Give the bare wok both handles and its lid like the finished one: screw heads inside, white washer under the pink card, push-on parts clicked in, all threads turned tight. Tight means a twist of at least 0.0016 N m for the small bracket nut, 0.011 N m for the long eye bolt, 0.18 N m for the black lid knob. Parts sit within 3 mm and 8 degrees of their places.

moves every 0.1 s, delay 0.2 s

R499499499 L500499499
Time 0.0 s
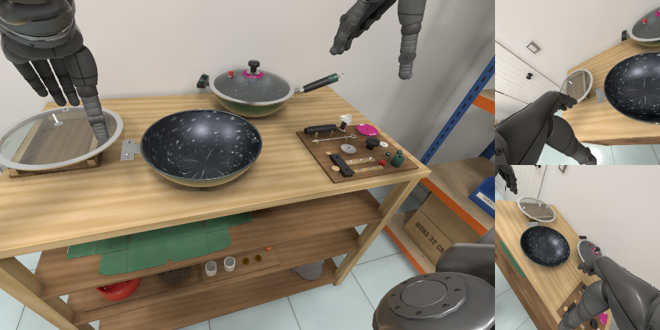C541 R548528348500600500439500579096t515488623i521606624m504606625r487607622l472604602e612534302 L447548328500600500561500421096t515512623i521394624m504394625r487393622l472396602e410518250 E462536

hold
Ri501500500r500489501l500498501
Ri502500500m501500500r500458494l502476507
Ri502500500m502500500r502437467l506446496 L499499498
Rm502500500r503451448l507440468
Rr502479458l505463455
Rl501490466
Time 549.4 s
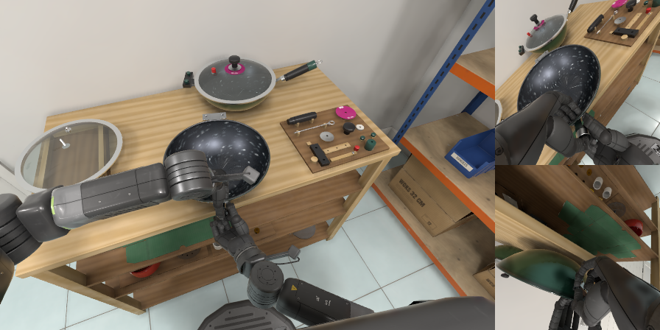C552 R487637327465459584466589529000t515537606i522554607m506544576r490541568l479540561e579627246 L485633323510597479500479402042t515483624i521424625m504428625r488429622l473429609e404587285 E490552

hold
Rt501500500i500500499
Rt501498500i500503500
Rt500496500i499506500
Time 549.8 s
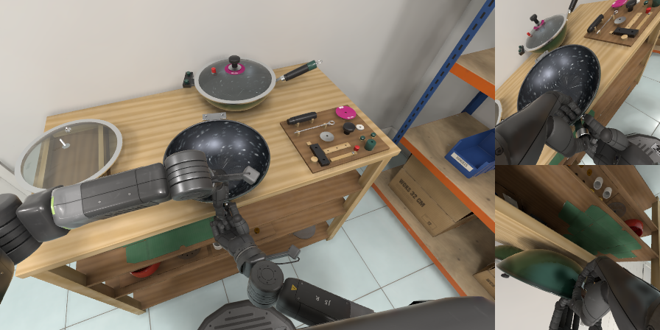C552 R487637327465459584466589530000t518537605i519555607m506544576r490541568l479540561e579627246 L485633323510597479500479402042t514484624i521424625m504428625r488429622l473429609e404587285 E490552

hold
hold
Ri500501500
Rt499499500i501500500
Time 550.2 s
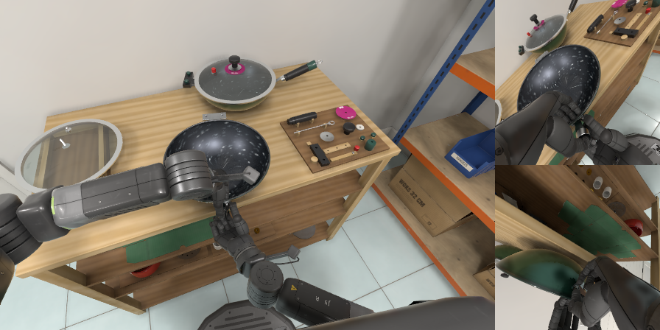C552 R487637327465459584466589529004t519534605i518560607m506544576r490541568l479540561e579627246 L486633323510597479500479402042t515483624i521424625m504428625r488429622l473429609e405587285 E490552

Rt500500501i500501500
Rt500499501m500500499r500500499
Rt499499501m500499499r500499499l500499499
Rr500499499
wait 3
Rt500505500i500496500
hold
Ri500495500
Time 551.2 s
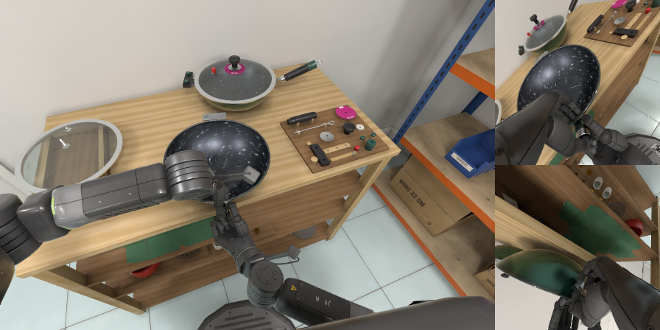C552 R487637327465459584466589529005t517532606i518561607m506543575r490540567l478539560e579627246 L486633323510597479500479402042t515483624i521424625m504428625r488429622l473429609e405587285 E490552

Rt500497500i500495500
Ri500495500
Rt500500499i500499499m500500499r500500499
Rm500500497r500500497l501500498
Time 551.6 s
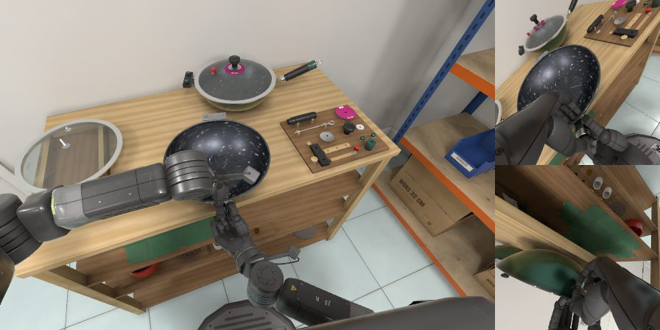C552 R487637327465459584466589529000t517534607i519556608m506543574r490540567l478539560e579627246 L486633323510597479500479402042t515483624i521424625m504428625r488429622l473429609e404587285 E490552

Rt500503499i500498499m500500497l501500497
Rm500500497r500500497
Rm500500497r500500497l500500498
Rr500501498l500501498
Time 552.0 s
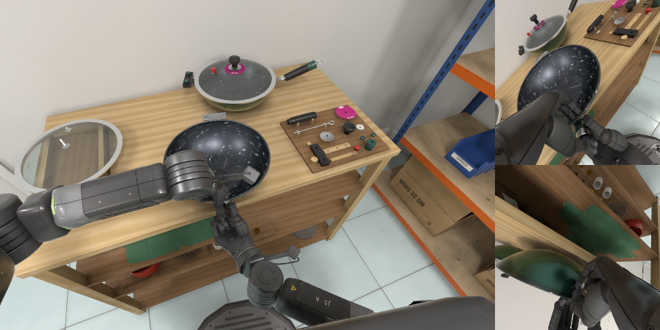C552 R487637327465459584466589529000t517535606i519555608m506543572r490540564l479539557e579627246 L486633323510597479500479402042t515483624i521424625m504428625r488429622l473429609e405587285 E490552

hold
Rm500500499r500501499
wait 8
Ri500498499
hold
hold
Ri500500499m500500501r500500501l500500501
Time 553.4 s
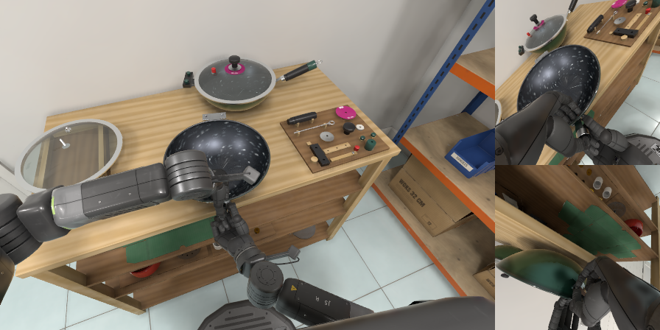C552 R487637327465459584466589530000t517536606i519555608m507543568r490541561l479540555e579627246 L486633323510597479500479402042t515483624i521424625m504428625r488429622l473429609e405587285 E490552

Rt500498500i500504500m500500503r500500502l500500502
Rt499497500i501504500r500500503
Rt496498500i504503500m500500503r500500503l500500502
Rt493500500i506500500m500500502l500500502
Rt492502500i507497500m500500502r500500502
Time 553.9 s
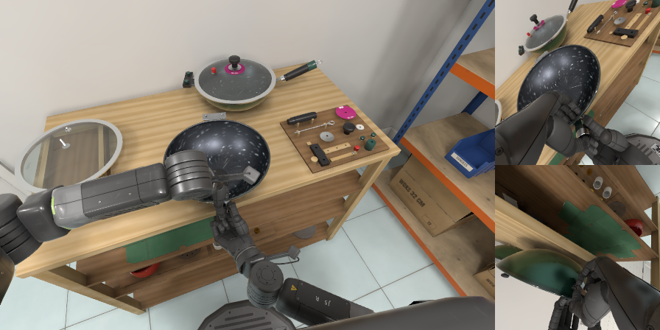C552 R487637327465459584466589530003t517534606i519559608m507543571r490541563l479540557e579627246 L486633323510597479500479402042t515483624i521424625m504428625r488429622l473429609e404587285 E490552

Ri505496500m500501502l501500502
Rt498503500i501496500
Rt501505499i497495499r500500501
Rt502506499i496494499m500500501r500500501
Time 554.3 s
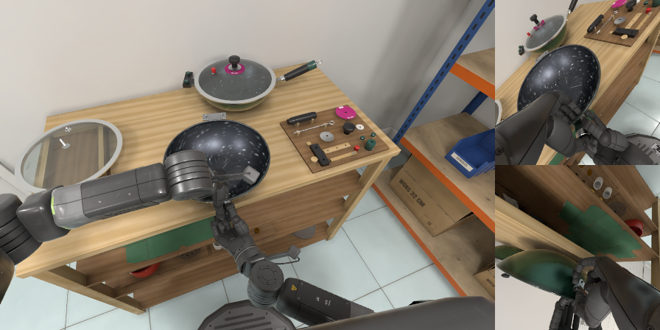C552 R487637327465459584466589530000t510535606i527556608m507544574r490541566l479540560e579627246 L485633323510597479500479402042t514484624i521424625m504428625r488429622l473429609e404587285 E490552

Rt503504499i497496499r500500501
Rl500500501
Rt502502499i498500499m500500501r500500501
Rt503501499
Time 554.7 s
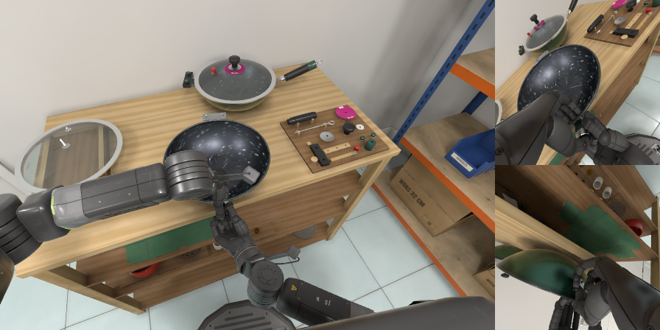C552 R487637327465459584466589529000t512538606i524551607m507544575r490541567l479540560e579627246 L485633323510597479500479402042t515483624i521424625m504428625r488429622l473429609e404587285 E490552

Ri498500499
Rt504501499i498499499
Rt504502499i497499499
Rt504502499
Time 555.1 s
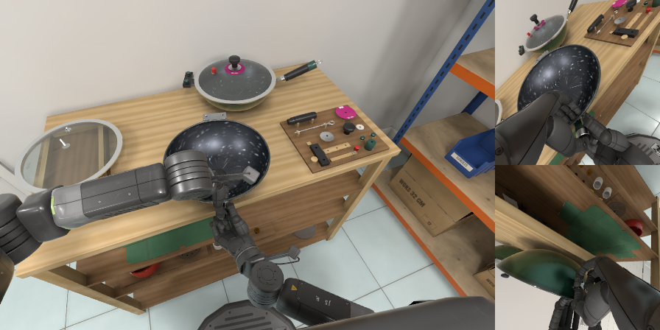C552 R487637327465459584466589529000t514537606i522554608m507544576r490541568l479540561e579627246 L485633323510597479500479402042t515483624i521424625m504428625r488429622l473429609e404587285 E490552

hold
Rt501498500i500501500
Rt501497500i500504500
Rt500497500i499505500
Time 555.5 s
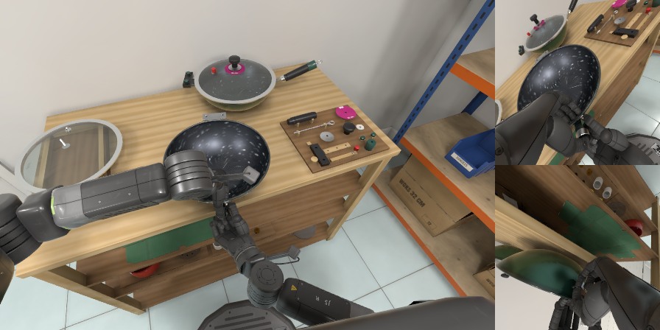C552 R487637327465459584466589529000t518537605i519555608m507544576r490541568l479540561e579627246 L485633323510597479500479402042t515484624i521424625m504428625r488429622l473429609e404587285 E490552

Rt498498500i502504500
Rt493499500i505501500
Rt491501500i508498500
Rt492502500i507496500
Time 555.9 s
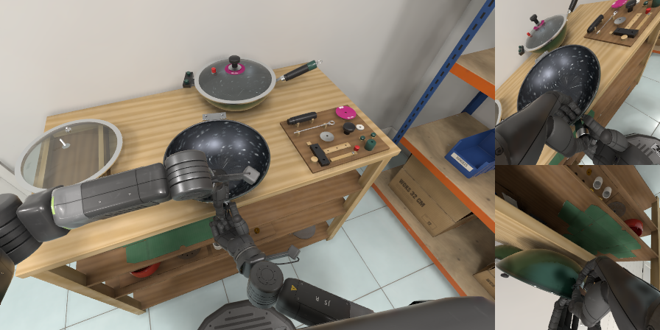C552 R487637327465459584466589529004t517534605i520560608m507544576r490541568l479540561e579627246 L486633323510597479500479402042t515483624i521424625m504428625r488429622l473429609e405587285 E490552

Rt496503500i503495500
Rt500504500i499495499
Rt502506499i496494498
Rt503505499i496496499
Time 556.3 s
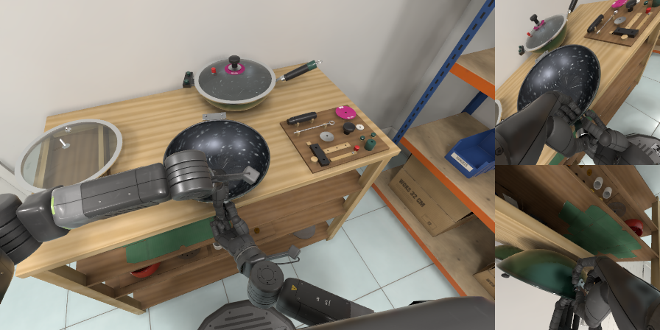C552 R487637327465459584466589530000t510535606i527555608m507544576r490541568l479540561e579627246 L485633323510597479500479402042t514483624i521424625m504428625r488429622l473429609e404587285 E490552

hold
Rt502502499
Ri499499499
Rt502501499i498499499
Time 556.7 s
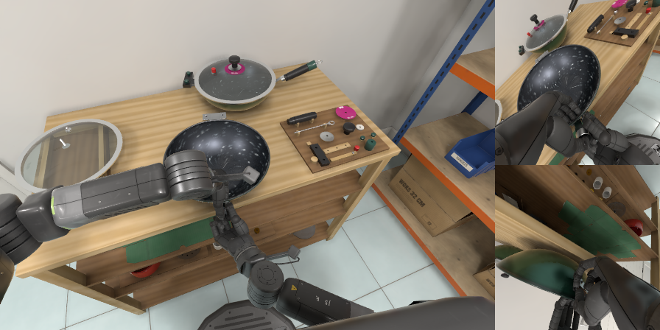C552 R487637327465459584466589529000t512538606i523552607m507544576r490541568l479540561e579627246 L485633323510597479500479402042t514483624i521424625m504428625r488429622l473429609e404587285 E490552

Rt503501499i498500499
hold
Rt503502499i498499499
Rt503502499
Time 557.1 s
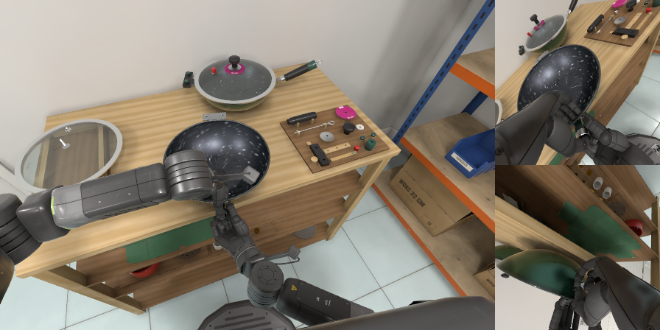C552 R487637327465459584466589529000t514537605i522553608m507544576r490541568l479540561e579627246 L485633323510597479500479402042t514483624i521424625m504428625r488429622l473429609e404587285 E490552

Rt502502499
Rt500500499i500500499
Rt500498500i501504500
Rt499497500i501505500
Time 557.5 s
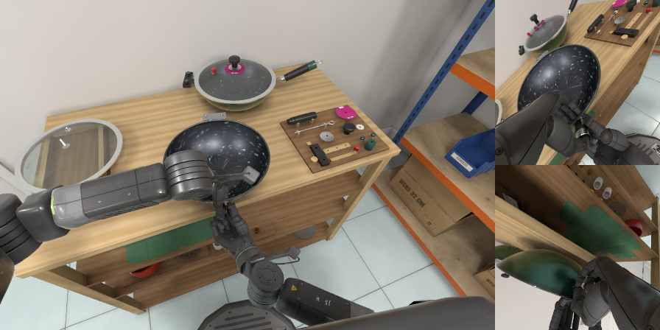C552 R487637327465459584466589530000t516537605i520554608m507544576r490541568l479540561e579627246 L485633323510597479500479402042t514484624i521424625m504428625r488429622l473429609e404587285 E490552

Rt500497500
Ri500502500
Rt502499500i499501500
hold
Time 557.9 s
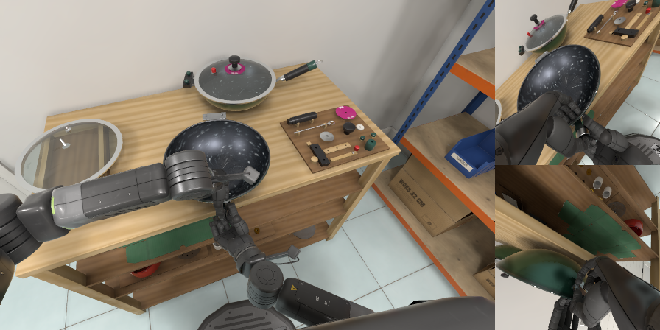C552 R487637327465459584466589529003t516534605i521559608m507544576r490541568l479540561e579627246 L486633323510597479500479402042t515483624i521424625m504428625r488429622l473429609e405587285 E490552

Rt499500500
Rt500499501i499502500m500500499r500500499
Ri498502500r500499498l500499499
hold
hold
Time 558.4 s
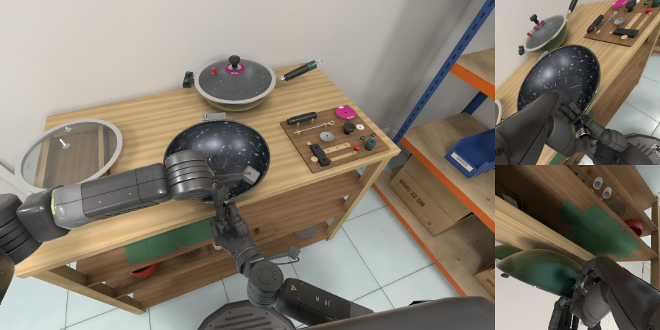C552 R487637327465459584466589529005t517533605i519561608m507544575r490541567l479540561e579627246 L486633323510597479500479402042t515483624i521424625m504428625r488429622l473429609e405587285 E490552

hold
hold
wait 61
R500500500501499498500
R500500500502499495500
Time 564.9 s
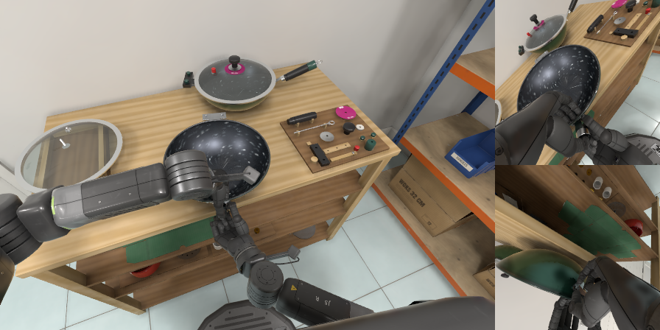C552 R487637327465459584466589529005t517533606i518562608m507544575r491540566l479539560e579627246 L486633323510597479500479402042t515483624i521424625m504428625r488429622l473429609e404587285 E490552

R500500500502499494500
R500500500502499495500
R500500500502499495500
R500499500502500495500
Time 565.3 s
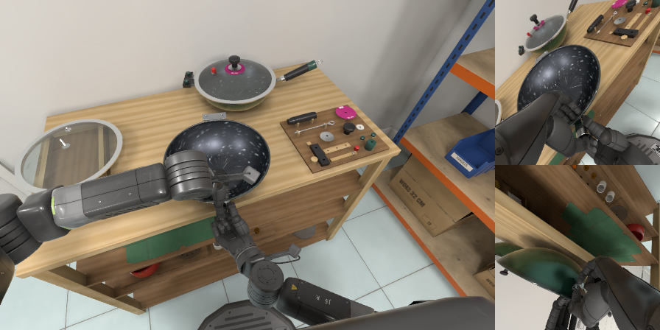C552 R487638327461459583471590531005t517533606i518562608m507544575r491540566l479539560e579627247 L486633323510597479500479402042t515483624i521424625m504428625r488429622l473429609e404587285 E490552

R500499500501500496500
hold
hold
hold
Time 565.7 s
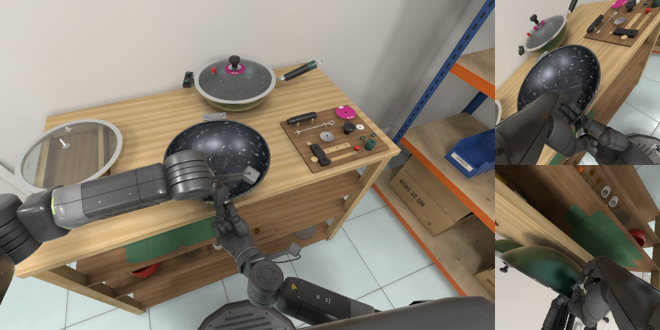C552 R487638327458460582476591533005t517533606i518562608m507544575r491540566l479539560e579627248 L486633323510597479500479402042t515483624i521424625m504428625r488429622l473429609e404587285 E490552

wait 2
Rt500504501i500495500
hold
Rt500504500i500495500
Rt501498500i501495500
Ri501495500
Rt500500499i500499499m500500499l500500499
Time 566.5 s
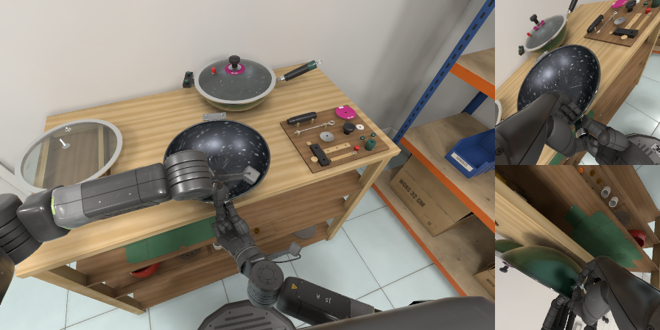C552 R487638327458460582476591533000t517536607i518557608m507544575r491540566l479539560e580627248 L486633323510597479500479402042t515483624i521424625m504428625r488429622l473429609e404587285 E490552

Ri500499498m500500497r500501498l500500497
Rt500504499i500497498r500500497
Rt500503499m500500497l500500497
Rm500500497r499500497l500501498
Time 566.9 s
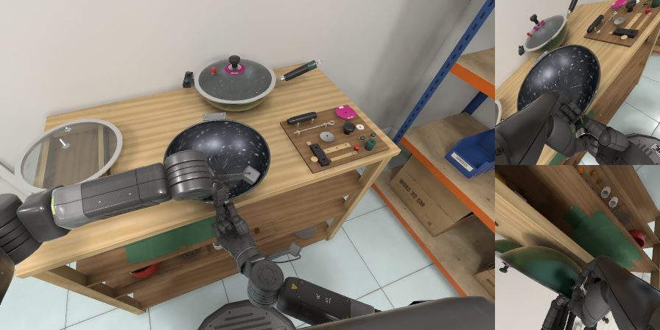C552 R487638327458460582476591533000t518534606i519555608m507544574r491540565l479539559e580627248 L486633323510597479500479402042t515483624i521424625m504428625r488429622l473429609e405587285 E490552

Rm500500497
Rr500501498
hold
hold
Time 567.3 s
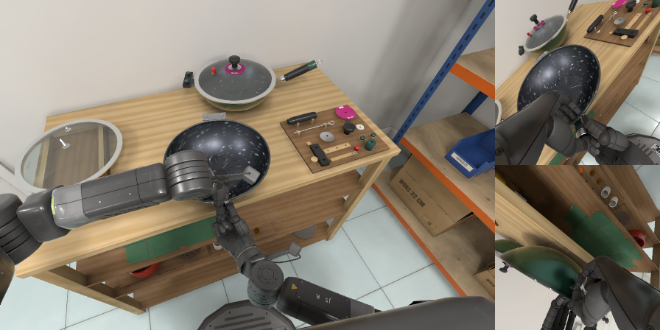C552 R487638327458460582476591533000t518536606i519555608m507544570r490540561l478540556e580627248 L486633323510597479500479402042t515483624i521424625m504428625r488429622l473429609e405587285 E490552

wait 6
Rt500501499i500499499m500500501r500500501l500500501
Rt500498500i500504500m500500502r500500502l500500502
Rt500497500i501505500m500500503r500500503
Rt497498500i503503500m500500503l500500502
Rt494500500i506500500m500500503r500500502l500500502
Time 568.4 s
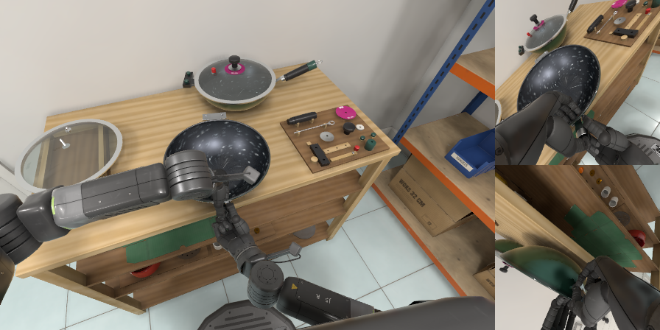C552 R487638327459460582476591533001t518535606i519557608m507544570r490541562l478540557e579627248 L486633323510597479500479402042t515483624i521424625m504428625r488429622l473429609e405587285 E490552

Rt492501500i507497500r500500502
Rt494502500i505496500m500501502l501500502
Rt496503500i501496500r500500502
Rt500505499i498495499
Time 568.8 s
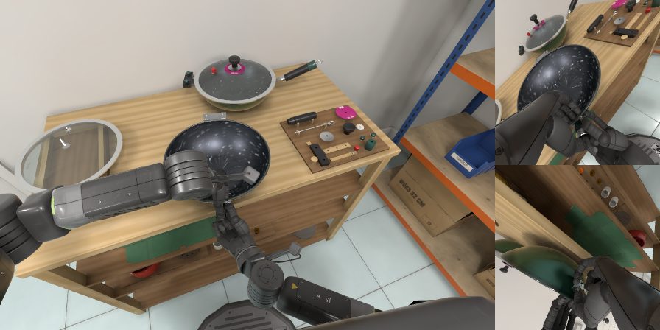C552 R487638327459460582476591533002t512534606i526557608m507544574r490541565l478540559e580626248 L485633323510597479500479402042t514484624i521424625m504428625r488429622l473429609e404587285 E490552

Rt502507499i497495499m500500501
Rt502506499i497496499 L501500500
Rt502504499l500500501
Ri497497498r500500501
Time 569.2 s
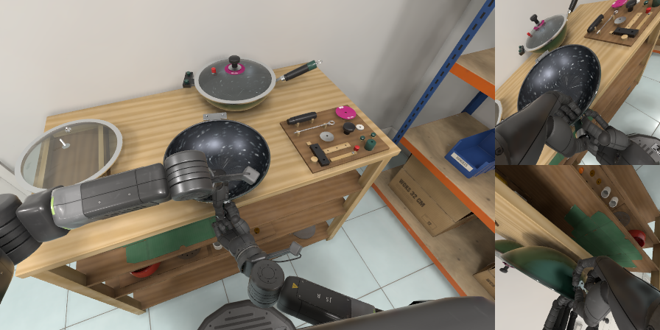C552 R487638327459460582476591533000t513537607i525553609m507545575r490541566l479540560e580626248 L485633323510597479500479402042t514484624i521424625m504429625r488429622l473429609e404587285 E490552

Rt502502498m500500501
Rt503502498i497497498
Rt504502498i497498498
Ri497498498
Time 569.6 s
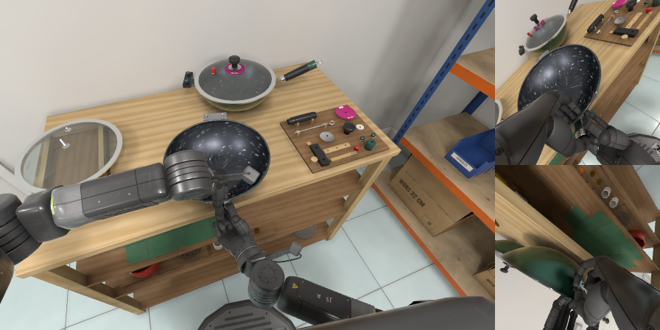C552 R487638327459460582477591533000t514537606i523554609m507545576r490541567l479540561e580626248 L485633323510597479500479402042t514484624i521424625m504429625r488429622l473429609e404587285 E490552

Rt503502499
Ri499498499
Rt501499500i499501500
Rt501497500i499504500
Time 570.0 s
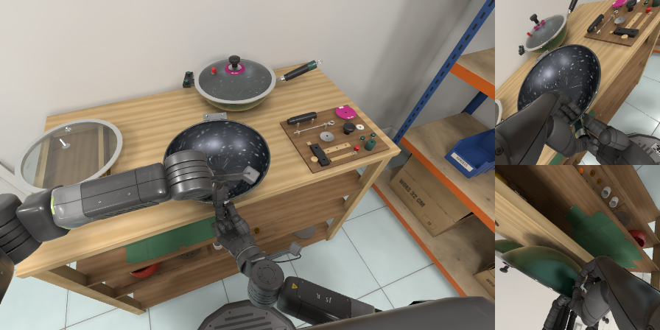C552 R487638327459460582477591533000t518537606i520554608m507545576r490541567l479540561e580626248 L485633323510597479500479402042t514484624i521424625m504429625r488429622l473429609e404587285 E490552

Rt500496500i499506500
Rt498497500i501505500
Rt494499500i504503501
Rt492501500i507500501
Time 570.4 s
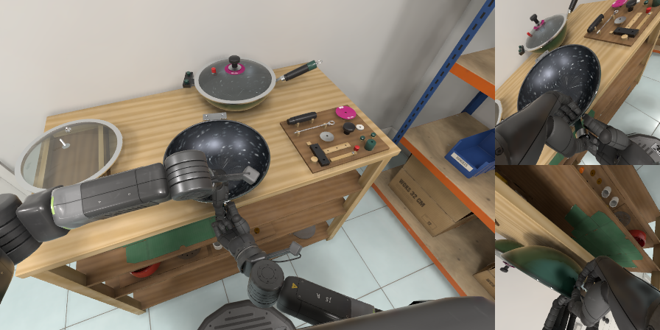C552 R487637327459460582477591533002t519534606i519556607m507545576r490541567l479540561e580626248 L485633323510597479500479402042t514484624i521424625m504429625r488429622l473429609e404587285 E490552

Rt492502500i507497500
Rt496503500i504496500
Rt499505499i500496499
Rt501506499i496495499
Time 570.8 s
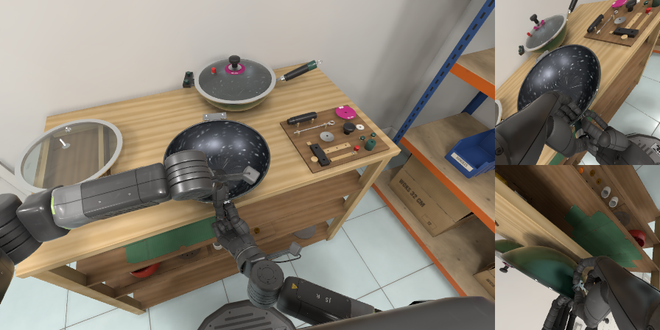C552 R487638327459460582476591533002t511534606i527556608m507545576r490541567l479540561e580627248 L485633323510597479500479402042t514484624i521424625m504429625r488429622l473429609e404587285 E490552

Rt502507499i496495499
Rt502505499i497496499
hold
Rt502502498i498497498
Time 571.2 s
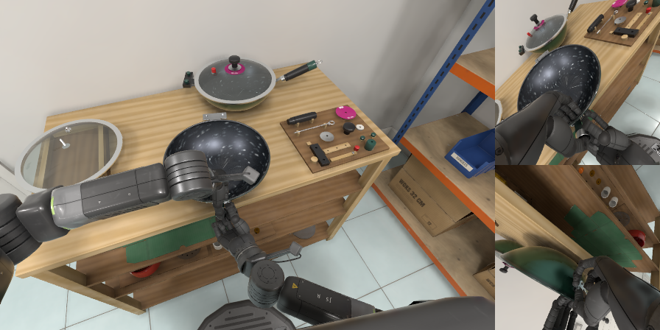C552 R487638327459460582476592533000t513537607i524553609m507545576r490541567l479540561e580626248 L485633323510597479500479402042t514484624i521424625m504429625r488429622l473429609e404587285 E490552

Rt503502498i497498498
Rt503502498i496498498
Rt503502498
Rt503503498i498498498
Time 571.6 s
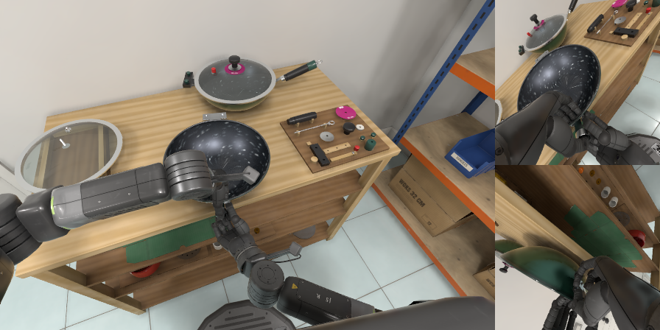C552 R487638327458460582476592533000t515537606i522553608m507545576r490541567l479540561e580626248 L485633323510597479500479402042t514484624i521424625m504429625r488429622l473429609e404587285 E490552

Rt503503498
hold
Rt501501499i500500499
Rt500498500i499503500
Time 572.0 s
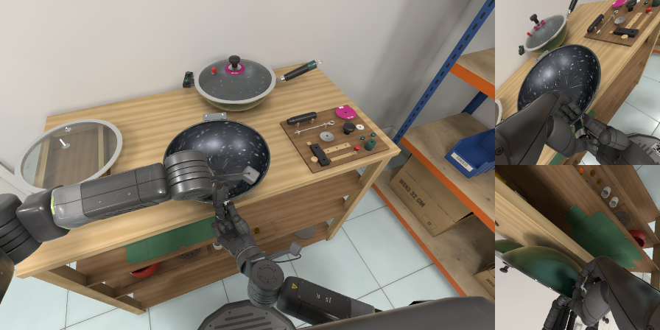C552 R487638327459460582477591533000t518537606i519554608m507545576r490541567l479540561e580626248 L485633323510597479500479402042t514484624i521424625m504429625r488429622l473429609e404587285 E490552

Rt500496500i499506500
hold
hold
hold
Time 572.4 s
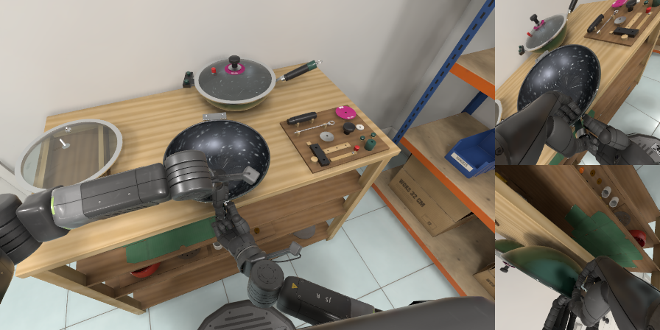C552 R487637327459460582477591533001t518534605i519556607m507545576r490541567l479540561e580626248 L485633323510597479500479402042t514484624i521424625m504429625r488429622l473429609e404587285 E490552

Ri501500500
Ri500501500
Rt499500501m500499499r500500499
Ri499502500m499499498l500499499
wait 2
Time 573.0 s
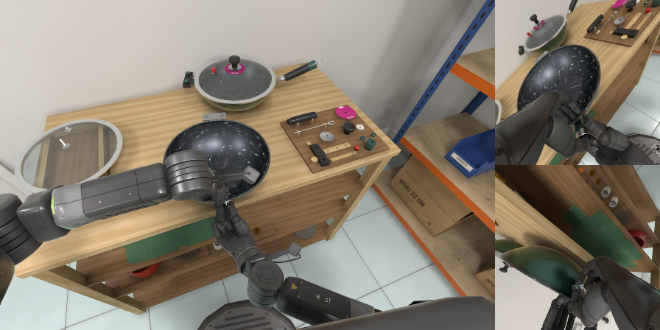C552 R487638327458460582476591533005t518533606i518561608m507544576r490541567l479540561e579627248 L486633323510597479500479402042t515484624i521424625m504429625r488429622l473429609e404587285 E490552

hold
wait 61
R500499500500500501500
R500499500499498504500
R500500500498496507500
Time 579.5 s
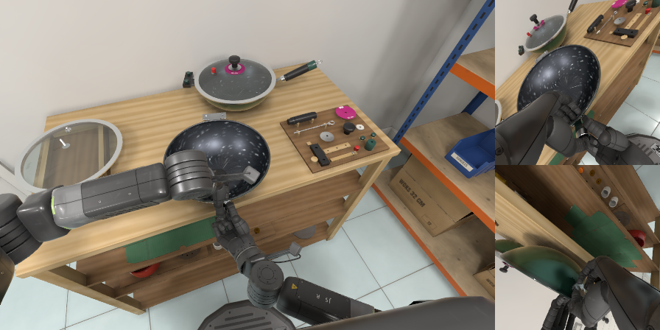C552 R487638327458460582476591533005t518533607i518562608m506544574r490541566l479539560e579627248 L486633323510597479500479402042t515484624i521424625m504429625r488429622l473429609e404587285 E490552

R500500500498495509500
R500499500498495509500
R500499500498495509500
R501499500499495509500
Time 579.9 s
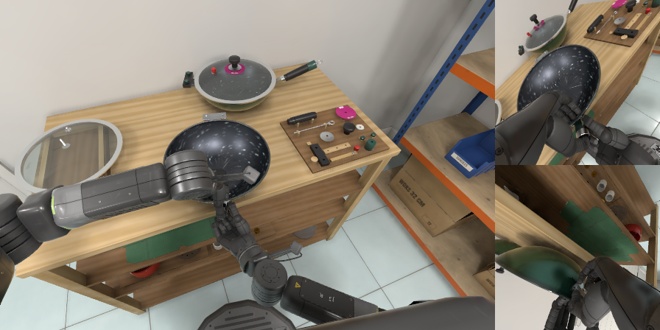C552 R487638327459458581467590530005t518533607i518562608m506544574r490541566l479539560e581626248 L486633323510597479500479402042t515484624i521424625m504429625r488429622l473429609e405587285 E490552

hold
R500500500
hold
hold
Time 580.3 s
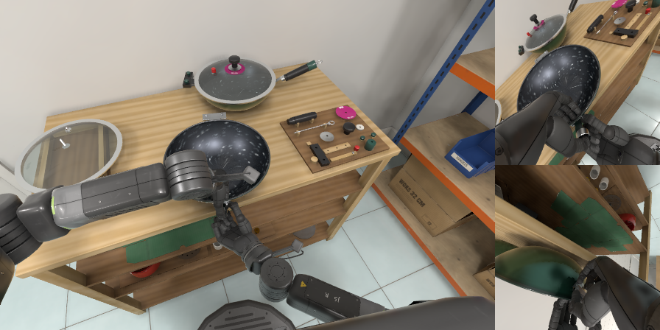C552 R487637327458455579456586526005t518533607i518562608m506544574r490541566l479539560e583625247 L486633323510597479500479402042t515484624i521424625m504429625r488429622l473429609e404587285 E490552

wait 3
R500499500499499500500t500502500i500498500
Rt500505500i501495500
R500499500500500500500
Ri501495500
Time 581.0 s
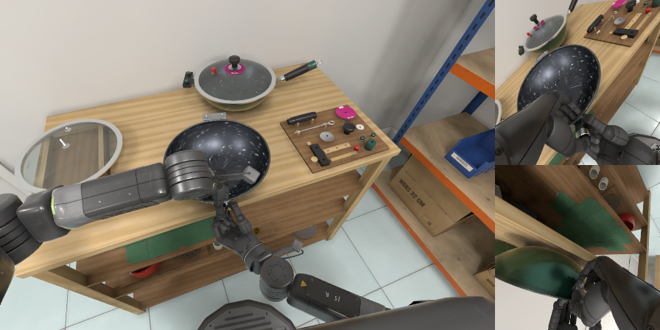C552 R487637327458455579455586525003t518534607i518561608m506544574r490541566l479539560e584625248 L486633323510597479500479402042t515484624i521424625m504429625r488429622l473429609e404587285 E490552

Rt500497500i500495500
Rt500497499i500500499
Rt500500498i500499498m500500498r500500498l500500498
Rm500500497r500500497
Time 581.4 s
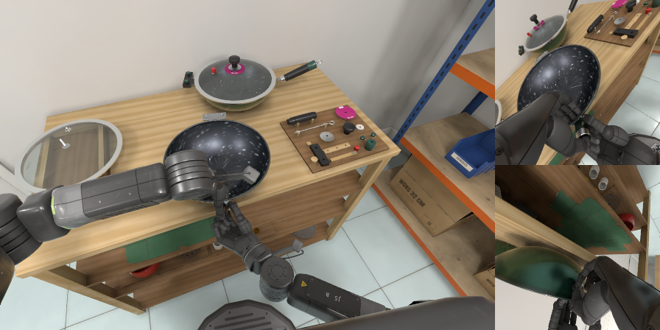C552 R487638327458455579456586525000t517535607i519555608m506544574r490541566l479539560e584625248 L486633323510597479500479402042t515484624i521424625m504429625r488429622l473429609e404587285 E490552

Rt500502499i500498499m500500497l501500497
Ri500498500m500500497r500500497
Rm500500497l500500498
Rr499501498l500501498
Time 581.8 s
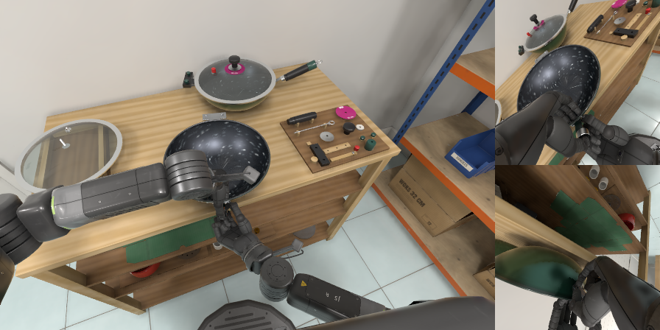C552 R487637327458455579456586525000t517535605i519555607m506544571r491541564l479539557e584625248 L486633323510597479500479402042t515484624i521424625m504429625r488429622l473429609e404587285 E490552

Rt500502500i500498499
hold
Rr500500499
hold
